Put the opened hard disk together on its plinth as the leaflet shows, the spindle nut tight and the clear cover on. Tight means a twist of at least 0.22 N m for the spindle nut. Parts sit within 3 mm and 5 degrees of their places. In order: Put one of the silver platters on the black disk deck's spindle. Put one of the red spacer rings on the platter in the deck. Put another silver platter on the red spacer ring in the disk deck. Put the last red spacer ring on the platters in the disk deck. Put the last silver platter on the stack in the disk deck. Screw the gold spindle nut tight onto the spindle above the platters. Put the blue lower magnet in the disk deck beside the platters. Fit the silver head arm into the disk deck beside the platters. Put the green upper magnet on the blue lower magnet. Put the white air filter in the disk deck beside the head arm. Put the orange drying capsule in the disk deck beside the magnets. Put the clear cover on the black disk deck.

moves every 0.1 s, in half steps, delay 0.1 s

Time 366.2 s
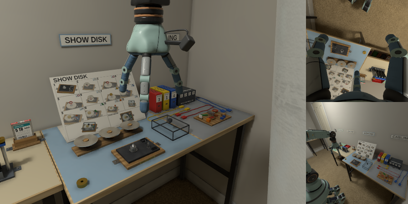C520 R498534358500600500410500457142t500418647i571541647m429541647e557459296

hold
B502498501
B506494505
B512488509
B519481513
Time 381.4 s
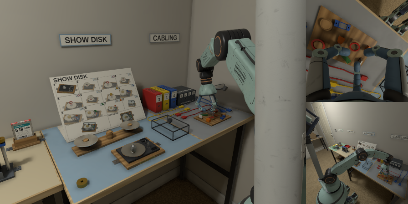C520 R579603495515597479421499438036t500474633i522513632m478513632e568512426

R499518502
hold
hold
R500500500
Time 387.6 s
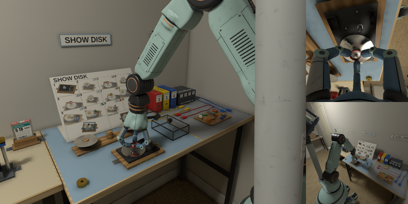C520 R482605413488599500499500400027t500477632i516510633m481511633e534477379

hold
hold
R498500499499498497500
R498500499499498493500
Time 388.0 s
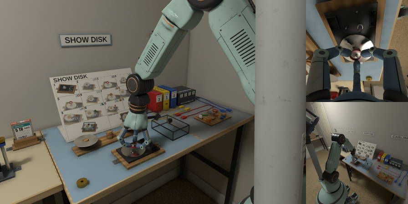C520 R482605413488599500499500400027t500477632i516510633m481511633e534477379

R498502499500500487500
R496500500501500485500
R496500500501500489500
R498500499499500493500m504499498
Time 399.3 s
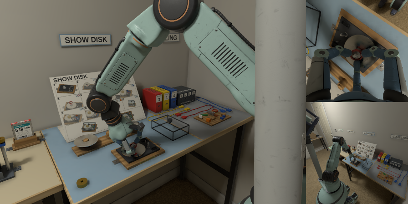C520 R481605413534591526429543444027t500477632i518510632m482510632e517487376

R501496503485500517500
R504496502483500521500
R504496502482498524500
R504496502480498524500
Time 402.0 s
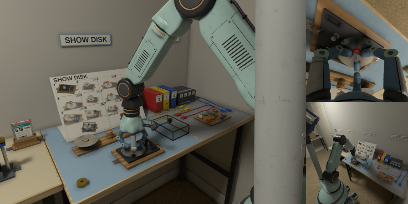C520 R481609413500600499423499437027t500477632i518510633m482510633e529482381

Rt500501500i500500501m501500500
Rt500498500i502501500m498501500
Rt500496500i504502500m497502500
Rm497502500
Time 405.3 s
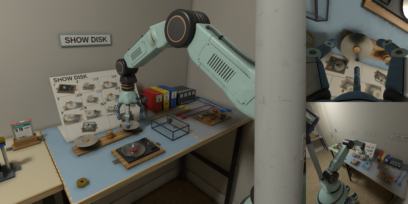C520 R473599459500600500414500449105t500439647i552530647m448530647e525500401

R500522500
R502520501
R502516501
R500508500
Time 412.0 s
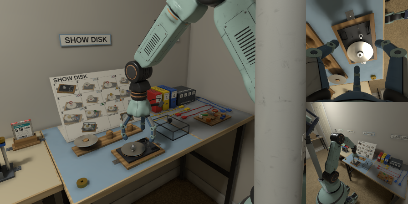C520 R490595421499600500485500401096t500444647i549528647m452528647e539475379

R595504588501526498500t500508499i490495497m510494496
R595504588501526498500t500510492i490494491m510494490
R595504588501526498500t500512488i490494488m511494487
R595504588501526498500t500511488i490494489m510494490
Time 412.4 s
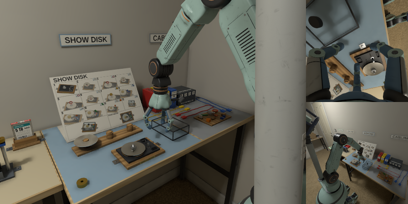C520 R513596442500600500463500407061t500461642i534519641m468519640e547476388

R595504588502526501500t500509493i491495494m505497495
R594506587503526499500t500506497i497498497m503498498
R595506588501526498500i497498499m503498499
R595506588501526498500t500500502i497499499m502499499
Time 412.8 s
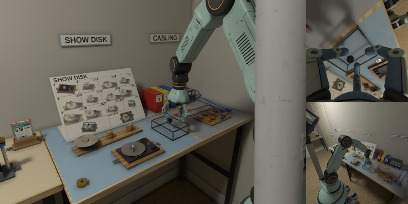C520 R532596459499600500447500415042t500472633i525514633m474515633e552479395

R594504585501526498500t500494504i495497498m505497498
R593504584501524498500t500501499i499500500m501500500
R594504587503524499500m500500501
R594506587503526499500
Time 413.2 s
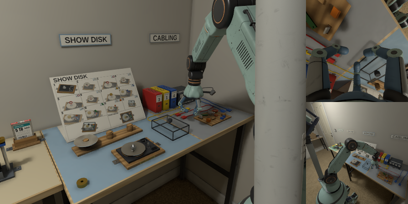C520 R555597481500600500430499428037t500471634i522513632m478513632e562490410

R594506585500526500500
R595506588500526500500
R592504586503526499500
R589506583503524499500
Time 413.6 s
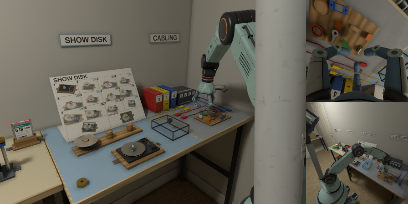C520 R576598500499600499417499444037t500473632i523513632m477513633e573505422

R576510572503522499500
R559516557501520498500
R538520536501516498500
R518522518502510501500
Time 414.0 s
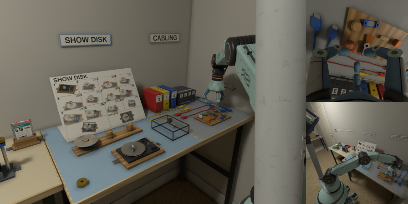C520 R592601514500600499409500458037t500473632i523513632m477513633e581523431

R505514507
hold
hold
hold
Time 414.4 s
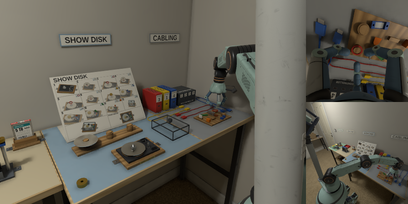C520 R593603516499600500408499461037t500473632i523513632m477513633e582525431

hold
R500510500
R497520501
R497522501501500498500
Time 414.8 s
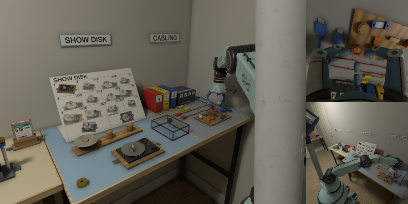C520 R593604516499600500408499460037t500473632i523513632m477513633e582525431

R500520500
R500518500
R500514500
R500508500
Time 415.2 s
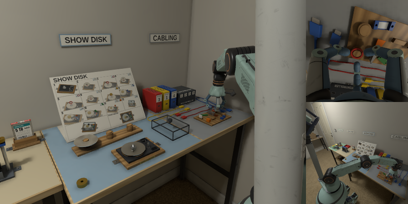C520 R593609516500600501408500460037t500473632i523513632m477513633e581527432

hold
hold
R500500500t500505500i496497500m504498500
hold
Ri496497500m504497500
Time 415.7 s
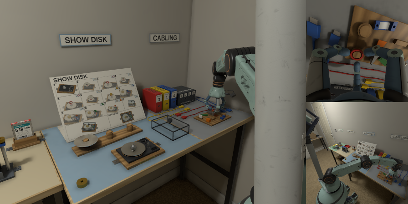C520 R593610516500600501408500460033t500476632i521512633m479512633e581527432

Rt500503500i496498500m504497500
Rt500503500i496498500m504498500
Rt500499500i499500500m501500500
Rt500501498i496498497m504498497
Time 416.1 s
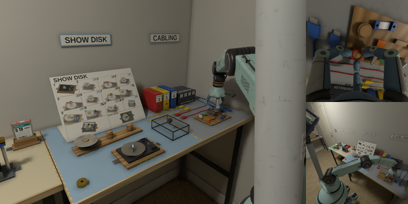C520 R593609516500600501408500460027t500478633i518510633m482510633e581527432

hold
hold
hold
R500484500500498500500
R497468496500494500500
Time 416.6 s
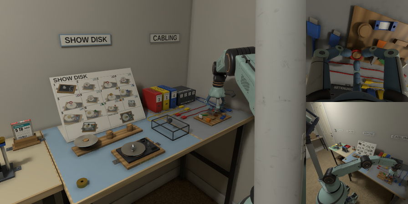C520 R593609516500600501408500460027t500477632i518510632m482510633e581527432

R482456482500488500500
R461454466500482500500
R435464442500476500500
R414482421498472499500
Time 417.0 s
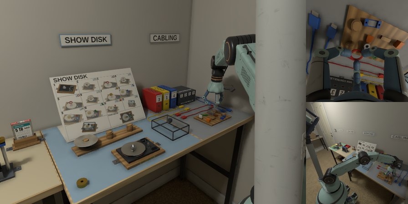C520 R584600508500600501414501448027t500477632i518510632m482510633e576511426

R405490412498472499500
R405492412497472501500
R405494410497472501500
R404494409500472500500
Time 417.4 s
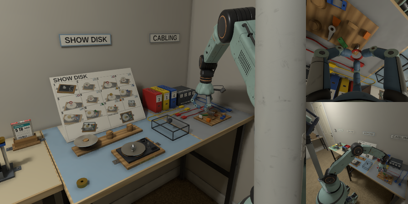C520 R566598491500600501426501433027t500477632i518510632m482510632e567497416

R402492409500470500500
R403492411497470501500
R403494411497472501500
R403494411497472501500
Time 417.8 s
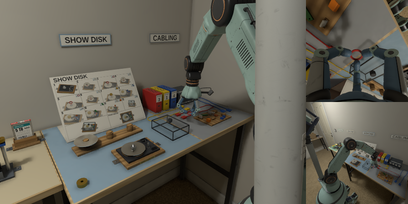C520 R545597472500600501442501418027t500477632i518510632m482510632e557485404

R401492410498472499500
R405492412498472499500
R405494412497472501500
R405494412497472501500
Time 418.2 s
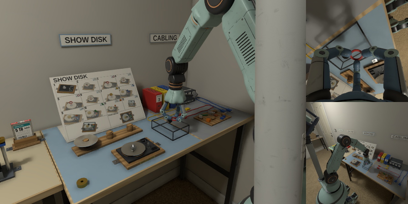C520 R523595452501600501461501408027t500477632i518510632m482510632e550478392

R403494411497472501500
R403492411499472502500
R404494414499472502500
R406496415497472501500
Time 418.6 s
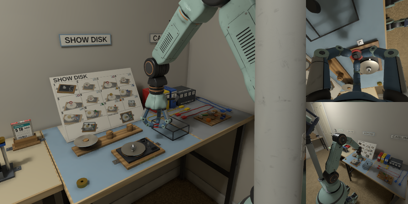C520 R502594432501600501482501402027t500477632i518510632m482510632e544475383

R412502420497474501500
R427510434499478502500
R447528453499484502500
R469544472497492501500
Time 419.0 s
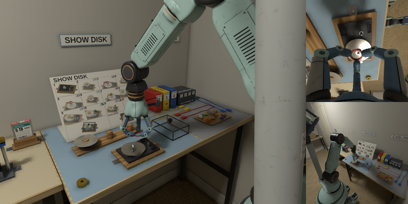C520 R483597415501600501501501400027t500477632i518510632m482510632e535476378

R485544486
R494534495
R500518500
hold
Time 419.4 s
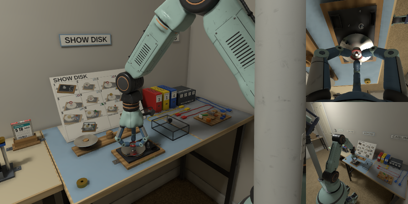C520 R481604413501600500503500400027t500477632i518510632m482510632e531479380

hold
hold
R500500500
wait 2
R500502500
R500506500502500501500
R501508498
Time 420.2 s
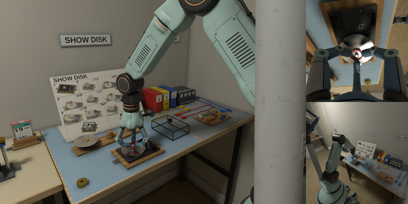C520 R481604413500600500503500400027t500477632i518510632m482510632e530480380

R501510498i497498498m503498498
R500510500
R500510500
R500508500
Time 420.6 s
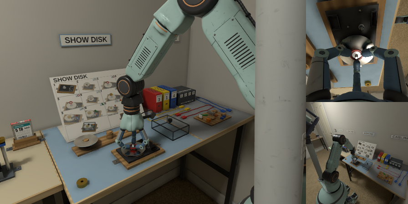C520 R481606413500600500503500400027t500477632i518510632m482510632e530480380

hold
hold
hold
Rt500501499i498499499m501499499
Rt500501500i499500500m501500500
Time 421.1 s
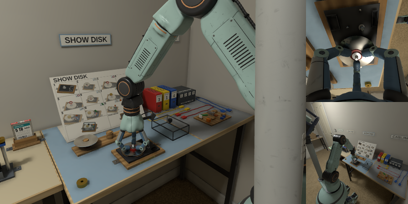C520 R481607413500600500503500400027t500477632i518510632m482510632e529481381

Rt500498500i502501500m498501500
Rt500496500i503502500m497502500
Rt500497500i504502500m496502500
Rt500499500m497502500
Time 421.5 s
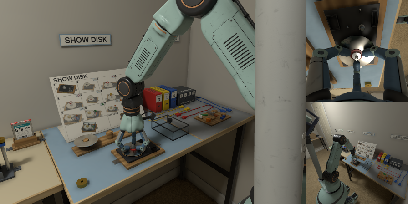C520 R481607413500600500503500400033t500474632i521511632m479511632e529481381

hold
Ri501501500
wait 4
R500486500
R499468502
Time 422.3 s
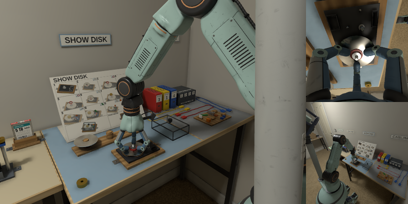C520 R481607413500600500503500400036t500474632i522513633m478512633e530480380

R489454504500494500500
R472450507500486500500t500494500i505503500m495503500
R436462514500478500500t500491506i515509513m485509513
R404478520498472499500t500477514i524514514m476514514
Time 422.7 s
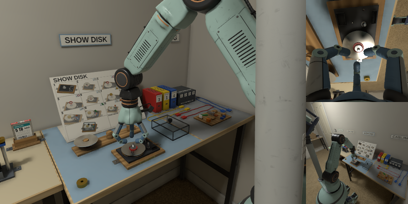C520 R479598414500600501507501400038t500473632i523513633m477513633e532478378

R386490525498470499500t500471513i521512509m479513509
R381494525500470500500i516509503m484510503
R387494523501472503500
R389496522501472503500
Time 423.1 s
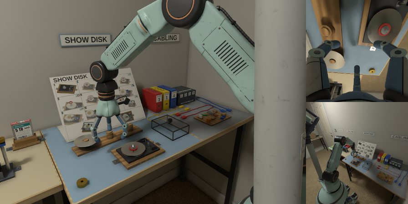C520 R452594420501600500532499405100t500442648i550529647m450529646e516493382

R406502521499474502500t500498499
R425508517499478502500
R452514512501484503500
R477518507501490503500
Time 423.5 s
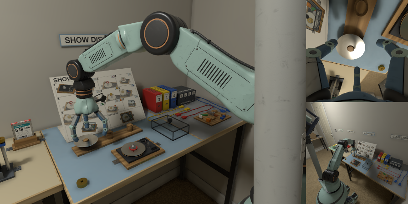C520 R435595423501600499547499412105t500439647i553530647m447531647e507505385

R493512501
R499504502
hold
R500500500
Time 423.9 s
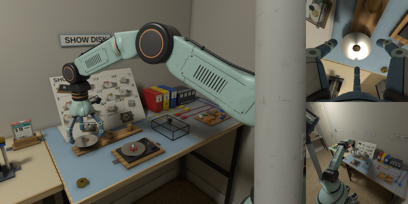C520 R432597424500600499551500414106t500439647i553530647m447531647e505509385

hold
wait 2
R500510500
R499522502503500499500
R499526502
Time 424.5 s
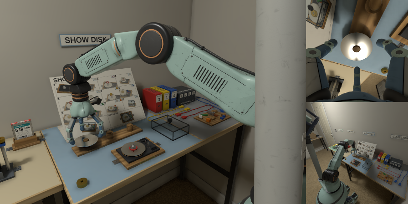C520 R432599424500600500551500414106t500439647i553530647m447531647e505509385

R498522499
R500518500
R500514500
R500508500
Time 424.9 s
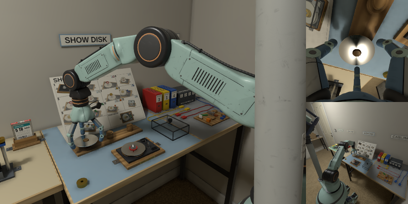C520 R432603424500600500551500414106t500439647i553530647m447531647e503511386

hold
hold
R500500500t500507500i495498500m505497500
Ri491495500m509494500
Rt500505500
